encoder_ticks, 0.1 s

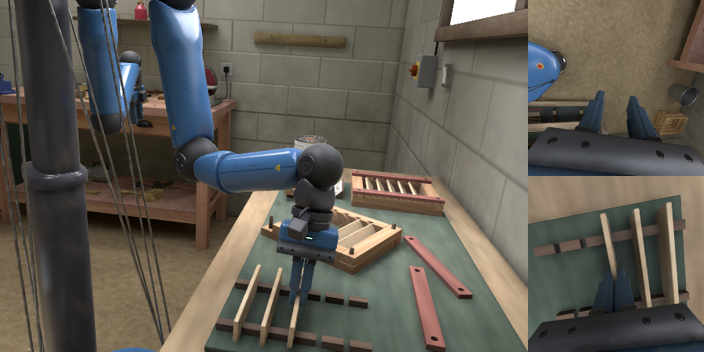R joints 83 8 99 -12 -103 -125, 88 -631 987, -20 -9 -98, -63 78 6, 7. L joints 51 1 128 0 -113 -102, 314 502 1091, 16 20 -97, 76 60 25, 37. Torso joints 838. Base. Camera -377 -1051 1388, 63 72 -30, 76 -65 6
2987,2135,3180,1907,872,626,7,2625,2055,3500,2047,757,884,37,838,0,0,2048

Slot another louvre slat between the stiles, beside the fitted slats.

2974,2130,3240,1907,823,641,0,2626,2055,3499,2047,758,884,37,838,0,0,2048
